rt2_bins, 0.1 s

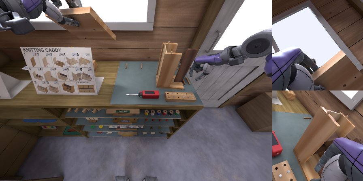R 522 -293 199, 0 0 -100, 87 50 0, 9, tips 15 30 124, 15 64 126, 7 44 74, -10 40 66. L 531 202 434, 74 -20 -64, -62 17 -76, 12, tips 16 -34 125, 25 -61 125, 6 -60 125, -11 -43 56. Base. Head 1 49. Camera 161 1 501, 66 1 -75, 1 -100 0

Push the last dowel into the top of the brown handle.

0 124 123 111 128 128 128 231 128 128 128 128 128 128 128 128 128 128 128 128 128 128 128 128 128 128 255 127 128 129 128 128 128 128 128 128 128 128 128 128 128 128 128 128
